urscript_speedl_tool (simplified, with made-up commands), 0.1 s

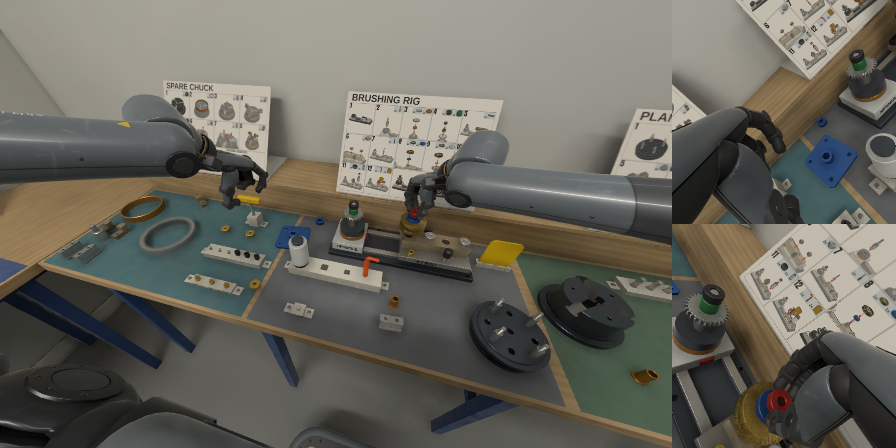R 213 372 466, 0 100 -1, -24 1 97, 20, tips 17 28 123, 25 65 124, 6 64 124, -13 40 60. L -211 312 438, -1 100 0, -43 0 -90, 29, tips 17 -15 108, 27 -77 109, 6 -44 75, -13 -40 67. Base. Head 15 42. Camera 1400, 0 67 74, 100 0 0

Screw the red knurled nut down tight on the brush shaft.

right: speedl(in_tool([0.007, -0.001, 0.002, -0.03, 0.04, 1.86]), a=5)
right: rq_move(240)
right: set_thumb([0.000, 0.000, 0.000])
right: set_index([0.000, 0.000, 0.000])
right: set_middle([0.000, 0.000, 0.000])
right: set_ring([0.000, 0.000, 0.000])
left: speedl(in_tool([0.000, 0.000, 0.000, 0.00, 0.00, 0.00]), a=5)
left: rq_move(176)
left: set_thumb([0.000, 0.000, 0.000])
left: set_index([0.000, 0.000, 0.000])
left: set_middle([0.000, 0.000, 0.000])
left: set_ring([0.000, 0.000, 0.000])
set_base([0.000, 0.000, 0.00])
set_head([0.00, 0.00])
